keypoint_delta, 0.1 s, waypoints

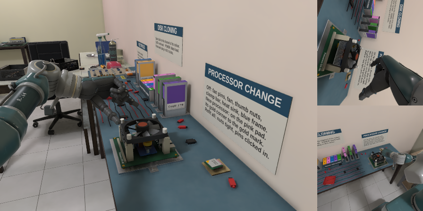R -91 256 581, 81 52 -27, 37 -8 93, 62, tips 15 -8 124, 15 95 126, 6 44 75, -10 40 66, -22 39 60. Base. Camera 429, 0 38 92, 100 1 0

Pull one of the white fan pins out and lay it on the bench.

R499510500508498518494500484t500511501i500484500m500500500r500500500l500501501 B500500500
